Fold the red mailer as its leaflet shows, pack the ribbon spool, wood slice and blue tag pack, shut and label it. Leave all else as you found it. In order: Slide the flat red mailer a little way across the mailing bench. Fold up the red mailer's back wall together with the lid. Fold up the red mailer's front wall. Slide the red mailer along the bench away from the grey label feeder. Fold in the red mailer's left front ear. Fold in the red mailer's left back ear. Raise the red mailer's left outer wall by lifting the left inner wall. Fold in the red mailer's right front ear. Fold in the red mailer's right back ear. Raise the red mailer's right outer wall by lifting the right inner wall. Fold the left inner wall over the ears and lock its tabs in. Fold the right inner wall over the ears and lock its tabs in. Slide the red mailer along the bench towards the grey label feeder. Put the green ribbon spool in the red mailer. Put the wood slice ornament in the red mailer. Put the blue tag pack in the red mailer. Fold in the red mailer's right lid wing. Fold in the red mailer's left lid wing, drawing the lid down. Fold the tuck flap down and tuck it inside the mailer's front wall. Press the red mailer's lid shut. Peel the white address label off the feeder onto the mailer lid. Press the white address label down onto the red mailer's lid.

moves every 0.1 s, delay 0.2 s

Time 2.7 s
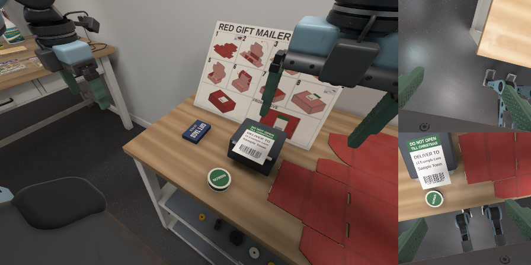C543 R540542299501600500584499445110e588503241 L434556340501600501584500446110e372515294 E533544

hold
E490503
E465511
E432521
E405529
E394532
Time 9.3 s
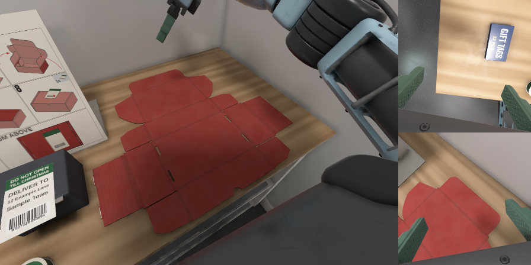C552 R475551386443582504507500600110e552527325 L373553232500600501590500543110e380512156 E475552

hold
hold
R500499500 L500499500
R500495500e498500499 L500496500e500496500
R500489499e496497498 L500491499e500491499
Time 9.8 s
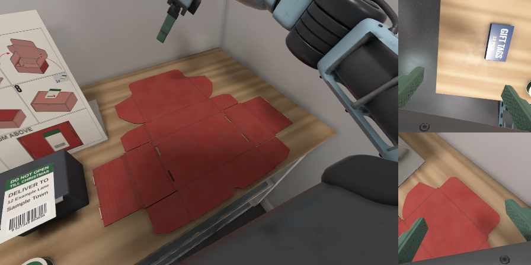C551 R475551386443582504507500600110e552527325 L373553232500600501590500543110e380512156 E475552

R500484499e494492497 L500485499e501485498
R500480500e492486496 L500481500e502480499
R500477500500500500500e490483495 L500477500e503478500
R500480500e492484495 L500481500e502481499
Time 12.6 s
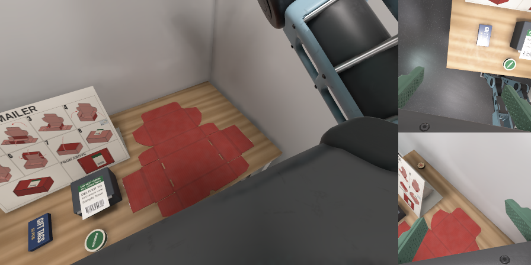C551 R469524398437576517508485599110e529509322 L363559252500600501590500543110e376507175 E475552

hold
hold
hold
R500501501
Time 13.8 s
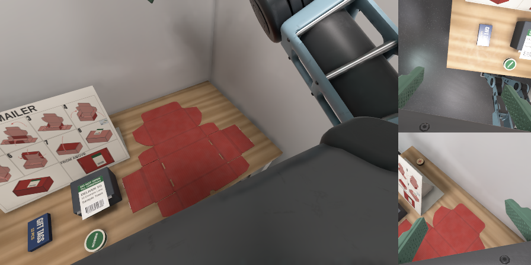C551 R470532400439578514511490599110e532516325 L364558252500600501590500543110e376506175 E475552

R510535503493506498500
R513550501492506496500
R514541501493507497500
R518545498493508496500
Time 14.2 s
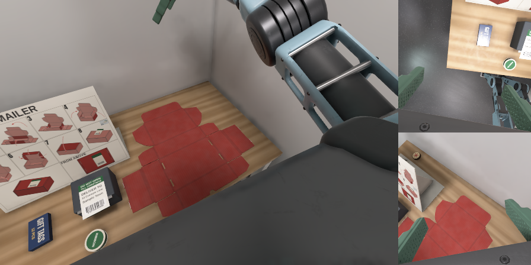C551 R473548401443581510518500598110e536531331 L363558252500600501590500543110e376507175 E475552

R520547495493509496500e517546503
R523548493493510495500e518547500
R525547491493510495500e521545497
R528547488494510495500e524544495
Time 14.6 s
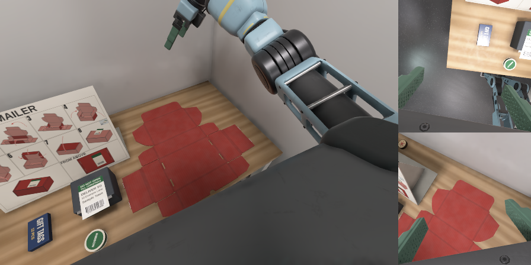C551 R480567400448585509530509595110e544549333 L364558252500600501590500543110e376507175 E475552

R530545486495511494500e525543491
R531542483495511494500e525540489
R532540481495511494500e526538486
R533537479496511494500e527535484
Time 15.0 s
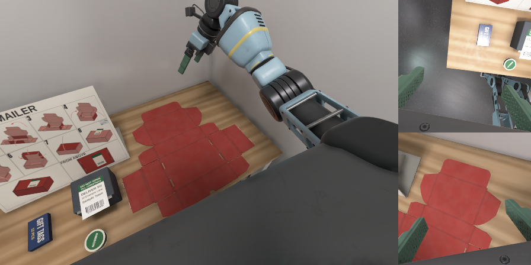C551 R492587395457590509546513588110e554569331 L364558252500600501590500543110e376507175 E475552

R532534478497511494500e527532482
R532531476498511493500
R530527476499510493500
R529523476499510494500
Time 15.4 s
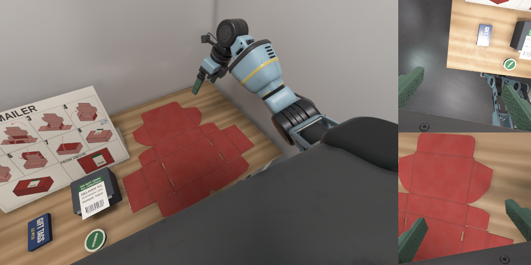C551 R506604387466594510561513578110e565585324 L364558252500600501590500543110e376507175 E475552

R527520476499509495500
R525517476499508495500
R522514478499507495500e517514483
R519511480500506495500
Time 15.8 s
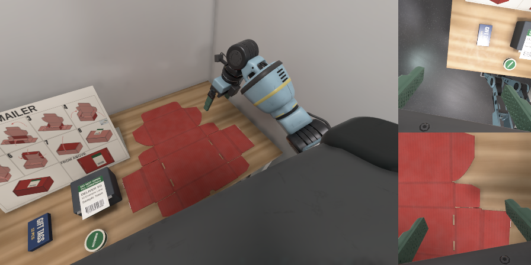C551 R519614376477596514573508568110e577594316 L364558252500600501590500543110e376507175 E475552

R517509482500505496500
R513507485500504497500
R511506488500504497500
R508504491
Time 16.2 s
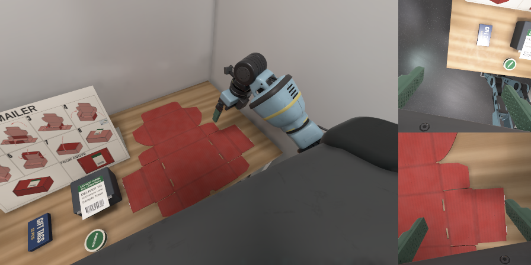C551 R528619367485598516580503560110e585599309 L364558252500600501590500543110e376507175 E475552

R505502494500501499500
hold
hold
hold
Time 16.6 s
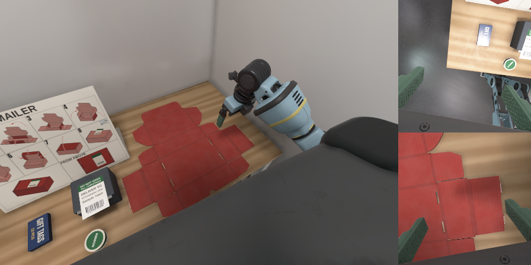C551 R531621363488598517582500557110e588600306 L364558252500600501590500543110e376507175 E475552

hold
L499501499500499500500
L497504497500497499500
L495507495501496499500
L493510493501495498500
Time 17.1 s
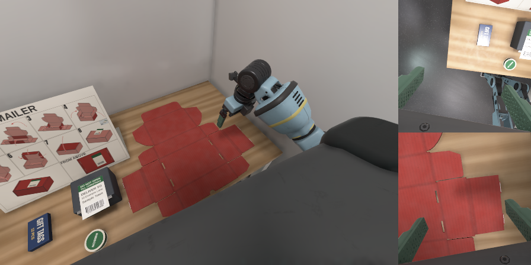C551 R531621363488598517582500557110e588600306 L363558252500600501590500544110e376507175 E475552

L493513492501493498500
L492517491501492497500
L492521492501491496500e493527491
L493525492501490496500
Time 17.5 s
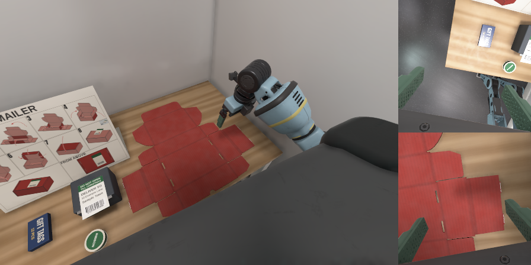C551 R531621363488598517582500557110e588600306 L361562249502600502586497551110e374512172 E475552

L495529493501490495500
L498532496500490494500e494535495
L502535500500490494500e494539498
L506539504500490494500e495542503
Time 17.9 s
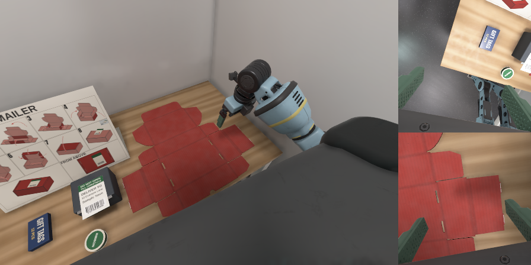C551 R531621363488598517582500557110e588600306 L357575245510599505576489564110e371528168 E475552

L510540509499491493500e496545506
L515542514499493493500e496545512
L521542520499494493500e497545518
L526536526499496495500e499542523
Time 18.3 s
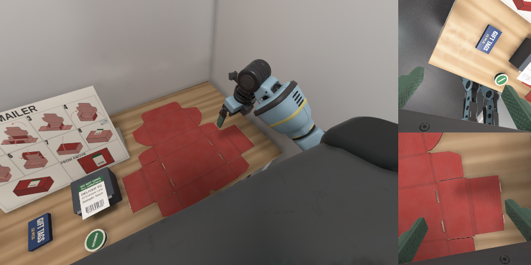C551 R531621363488598517582500557110e588600306 L359589246518598507566483573110e369542169 E475552

L532538531498498495500e500543530
L536532536498499496500e501538535
L541528539498500497500e503536541
L545522542498502499500e506531545
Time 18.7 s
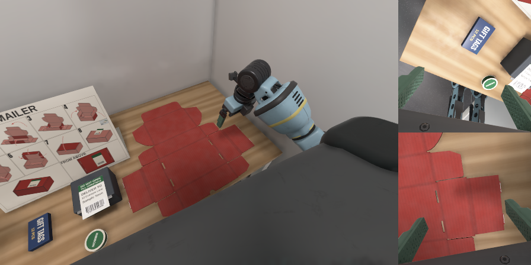C551 R531621363488598517582500557110e588601306 L372609259527596506559479578110e369566183 E475552

L548517543499503501500e508526549
L549512543500504502500e510520550
L551508542500505503500e512515552
L551503541501506505500e514509553
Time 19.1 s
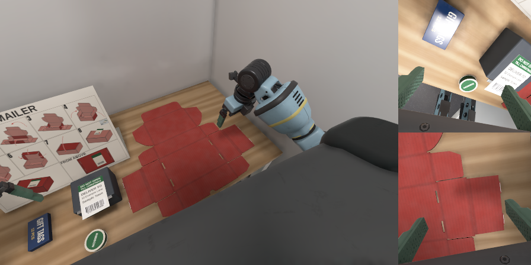C551 R531621363488598517582500557110e588600306 L389617275528596502560480577110e371575198 E475552

L551500538502506507500e516505552
L549496534503506508500e517500550
L547493531503506509500e519495548
L544492528504506509500e520492545
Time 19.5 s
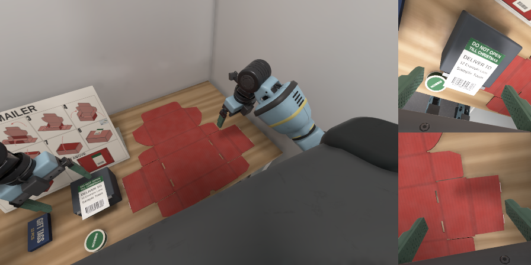C551 R531621363488598517582500557110e588600306 L411619293522598500568485572110e377580221 E475552

L541491525505506509500e520490540
L538491520505505509500e519489536
L534490517506504509500e519488533
L529491514505504509500e517488528
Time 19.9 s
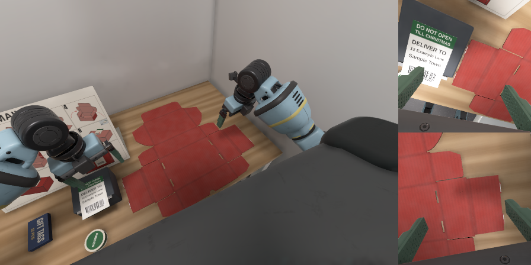C551 R531621363488598517582500557110e588600306 L430616306508600504576491565110e385577241 E475552

L525491512505504508500e516488524
L521492510505503507500e515489519
L517494508504503505500e512491515
L514495506503502504500e510492512
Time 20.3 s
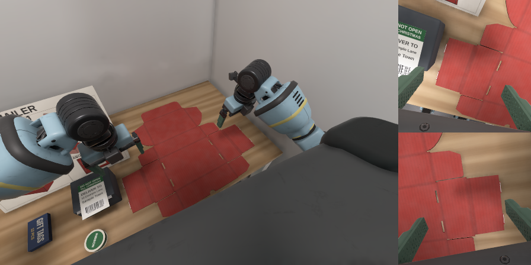C551 R531621363488598517582500557110e588600306 L445612313494599512581498559110e394571255 E475552

L510497504503501503500e507495509
L506497503502501502500
hold
hold
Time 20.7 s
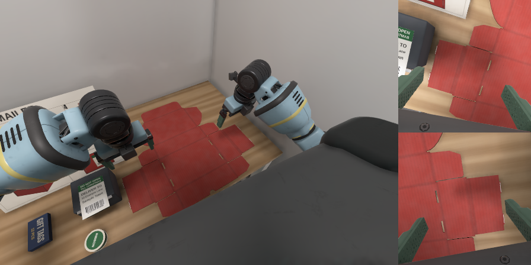C551 R531621363488598517582500557110e588600306 L450610315488598517582500557110e397568259 E475552

hold
R500503500500501500460 L500508499500500500460
R500507500500501500460e506498499 L500516499500500500460
R500509499500500500460e509496499 L500519500500500500460
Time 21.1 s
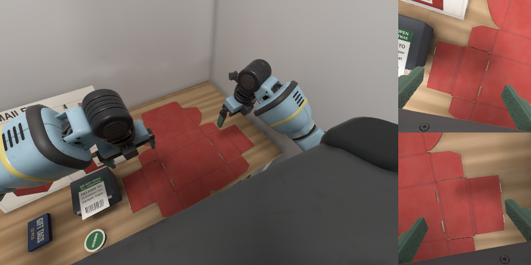C551 R531621363488598517582500557110e588600306 L450610316488598517582500557110e398569259 E475552

R501508500e508496499 L500518500500500500460
R500508500e504499498 L500519500500500499460
R500508500500500500460 L500519500500500500460
R500508500500500500460 L500518500500500500460
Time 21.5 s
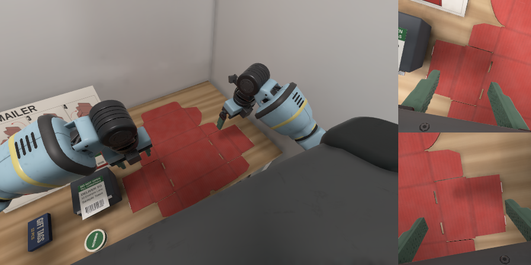C551 R531624363488598517582500557106e591599306 L450617315488598517582500557062e398571258 E475552

R500508500500500500460 L501518500500500500467
R500508500501500500460 L500519500
R500507500501500500460 L500517500
R500504500500500500466 L500510499
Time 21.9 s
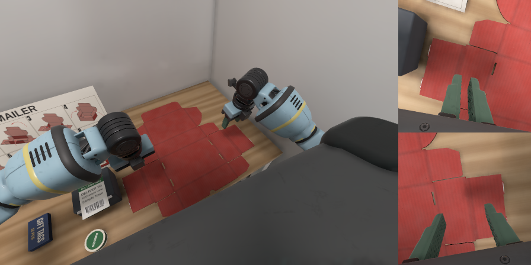C551 R531628363488598517582500557049e591600305 L450625315488598517582500557004e398575257 E475552

R500502500
hold
hold
R502519501 L501518500
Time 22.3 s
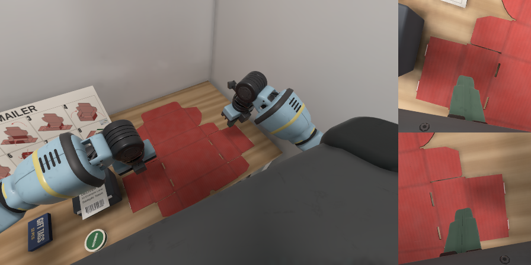C551 R531630363488598517582500557000e592601304 L450630315488598517582500557000e399578256 E475552

R504537502 L502536500
R504541502 L503541499e506516495
R503532503 L502531500e504510497
R502526502 L501525499
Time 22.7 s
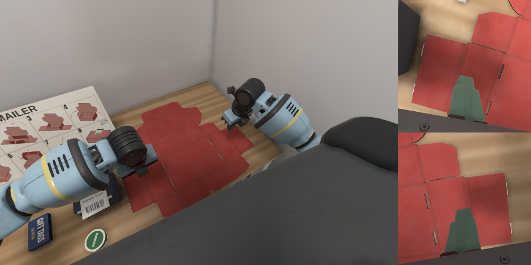C551 R532638363488598517582500557000e592602301 L451638315488598516582500557000e401582255 E475552

R502520501 L501519499
R502515501 L501515500
R502513500 L501513499
R501507500 L501507500
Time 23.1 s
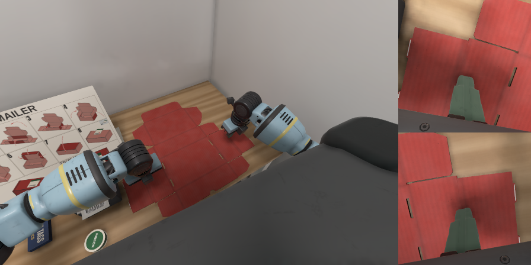C551 R533649364488598517582500557000e592605299 L451649315488598517582500557000e403585254 E475552

hold
L500503500500501499500
hold
L500503500500500500500
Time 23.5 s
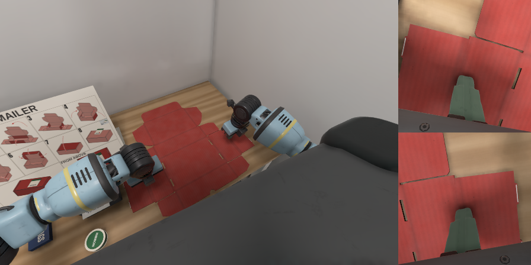C551 R534652365488598518582500557000e592605298 L452652315488598517582500557000e404587254 E475552

hold
R501504499 L501503499
R501504494 L504504490
R502504489 L507504480
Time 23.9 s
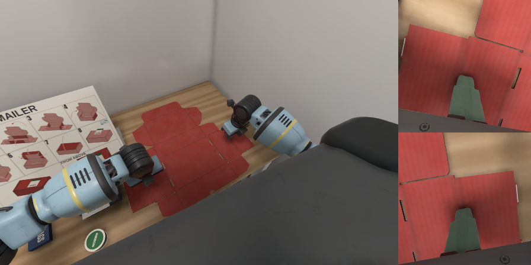C551 R534652365488598518582500557000e592605298 L452652315488598517582500557000e403587253 E475552

R503504484 L509504473
R503504483 L509504472e495505491
R502504484 L509504473e496504492
R502504485 L508504475e497505492
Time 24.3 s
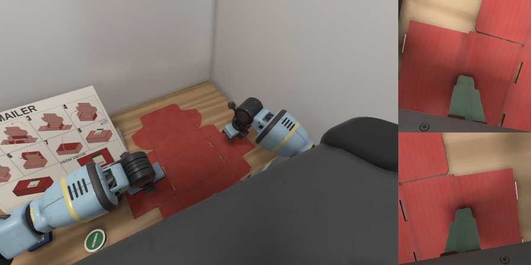C551 R534652360488598518582499557000e595606295 L455652306488598518582499557000e401589250 E475552

R501504489 L505504483e498504495
L502504491
hold
hold
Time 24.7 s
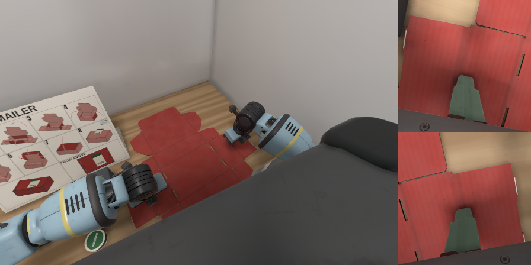C551 R535652356488598519582499557000e597606293 L457652300488598518582499557000e400590248 E475552

R498488500 L502492499
R495474502 L505482500
R491471509501500501500 L510479506501500501500
R485481513501500501540 L516488509502500502540
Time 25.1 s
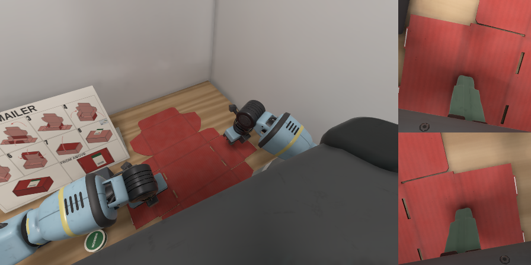C551 R534648356488598518582500557000e597606293 L458649300488598517582500557000e400590248 E475552

R476490520502501503540 L527494516504500503540
R467495528503501504540 L538498522506500504540e537501524
R462497533504500505540 L544500525507500504540e544500526
R459497535505500505540 L544499526508500505540e547499523
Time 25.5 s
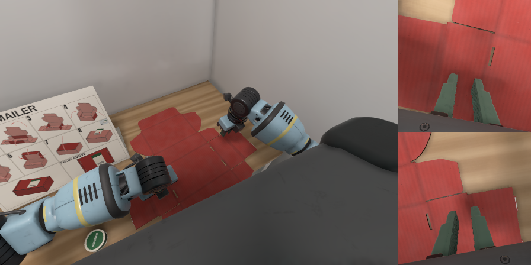C551 R524641365485597521583501556033e587605302 L470645306484596523582500557037e411589257 E475552

R457497536505500505540 L545499525508500505540e550499520
R456497537505500505540 L544499524507500504540e550497516
R457497537505501505533 L535503519506500503531e541498510
R460497534505501505500 L523507513504500502500
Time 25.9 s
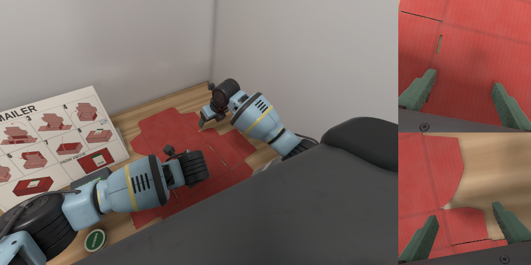C551 R508640378478594526583503556084e574603308 L487644316478592532582500557087e427588264 E475552

R475499521504500504500 L513513507502501501500
R491500507 L507517504
L504517502
L502515500
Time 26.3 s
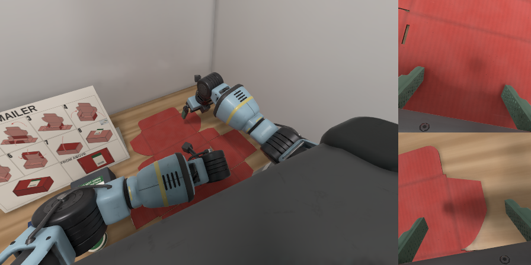C551 R495639390473591531583505556110e559598314 L496650322475590536582500557110e442589267 E475552

L500509500
hold
hold
hold
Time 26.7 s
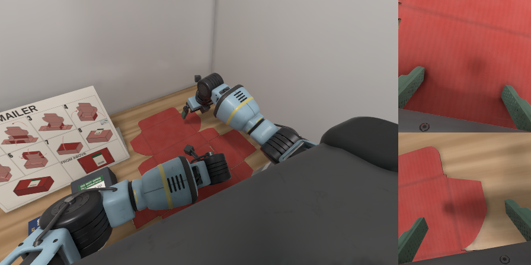C551 R495639390473591532583505556110e559599314 L496652322475590537583500557110e444590267 E475552

hold
hold
R500500502
hold
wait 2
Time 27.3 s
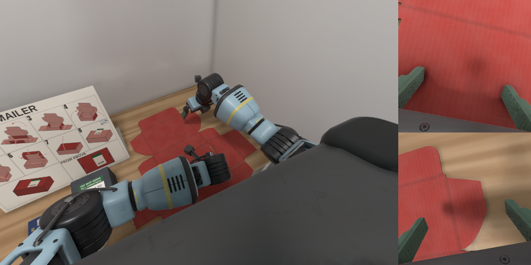C551 R495639390473591532583505556110e559599314 L496652322475590537583500557110e443590267 E475552

R494513503
R489526506
R490527505500499500500
R495520503
R499516502
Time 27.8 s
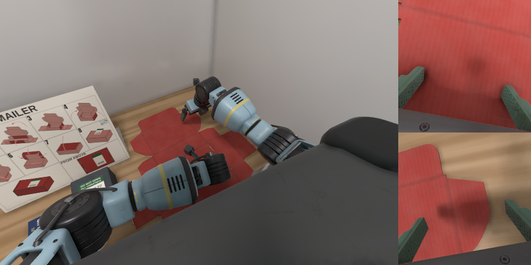C551 R492644391473591531582505556110e556599314 L496652322475590537582500557110e443590267 E475552

R499513501
R499508501
R500505500
hold
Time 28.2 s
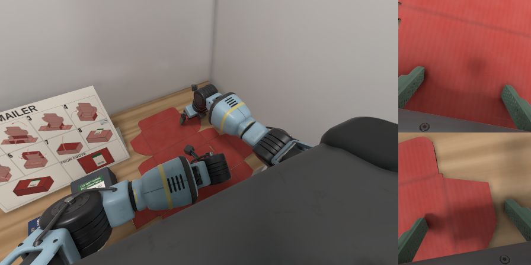C551 R491651392472591532582505557110e553599314 L496652322475590537582500557110e443590267 E475552

hold
R497503497 L499509499
R494501495 L499510498
R491501493
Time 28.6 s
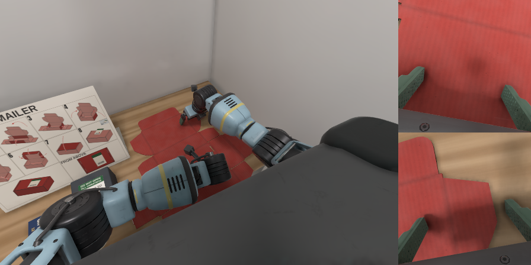C551 R491651392473591533582504557110e553599313 L496652322475590537583500557110e443590267 E475552

R490500494
R493497496
R497494498
R498491499
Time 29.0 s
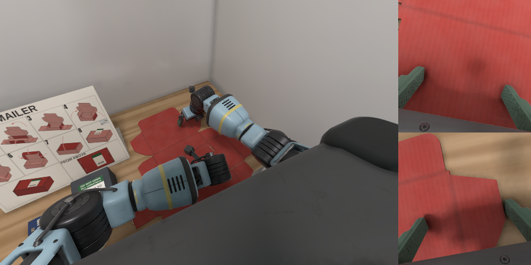C551 R488651390473591532582504557110e552600313 L496652322475589537582500557110e443590267 E475552

R498492499
R499497500 L499510499
R500504501
R502506503
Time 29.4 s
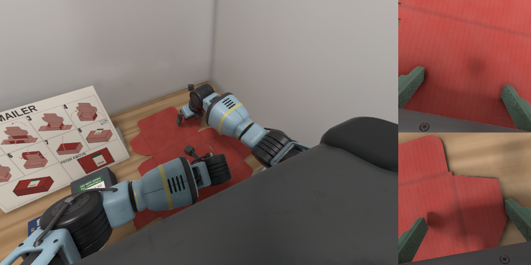C551 R488648389473591532582505557110e552600313 L497652322475589537582500557110e443590266 E475552

R505506504
R504505504
R502505501
R496503498
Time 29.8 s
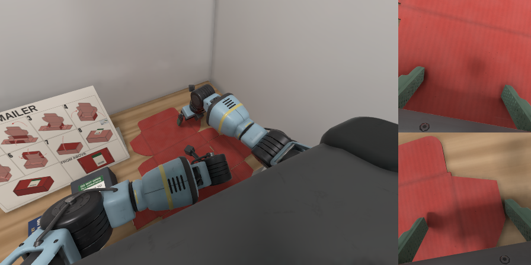C551 R488650390472591532582505557110e552599313 L497652322475589537582500557110e444590267 E475552

R494500497499500501500
R495495498496500507500
R498490500493500513500
R500487501491500516500
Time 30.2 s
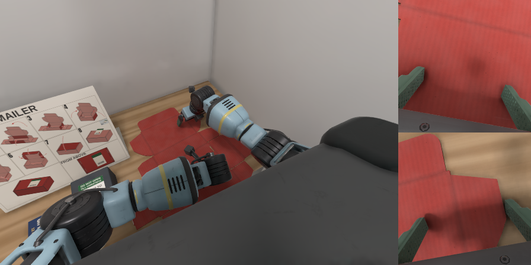C551 R488651389472591531582506557110e552600313 L497652322475589537582500557110e444590267 E475552

R501487501490500517500
R501487502491501517500
R502488502491501517500
R502488502491501516500
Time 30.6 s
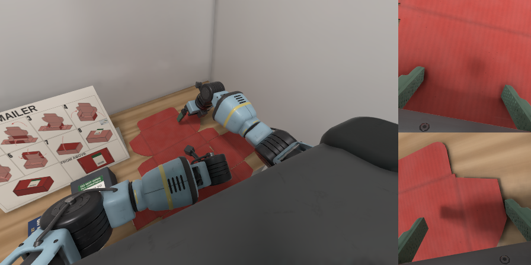C551 R488646390453586520578530555110e555599313 L497652322475589537582500557110e444590267 E475552

R503490503490501516500
R503491503490501516500
R503491503491501516500
R503492503491501516500
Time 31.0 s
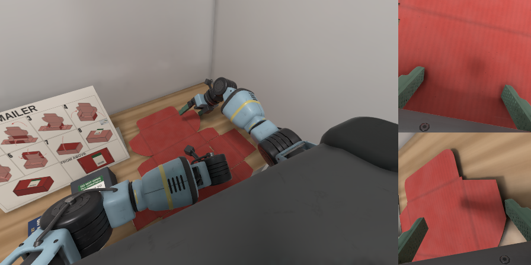C551 R489641390434574510569555547110e557598314 L497652322475589537582500557110e443590266 E475552

R503494502490501516500
R504495500490501516500
R504496498490502516500
R503497494490502516500
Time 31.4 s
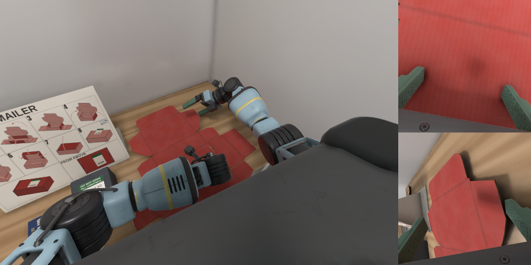C551 R491637392418557502554576537110e556596317 L497652322475589537582500557110e444590266 E475552

R501498491490501516500
R498499489490501515500
R494499486491502514500
R490500480493501511500
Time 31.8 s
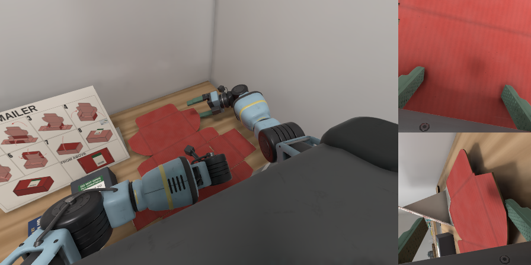C551 R493635389407536497534591524110e556594318 L497652322475589537582500557110e444590267 E475552

R489501478494501509500
R492500485
hold
hold
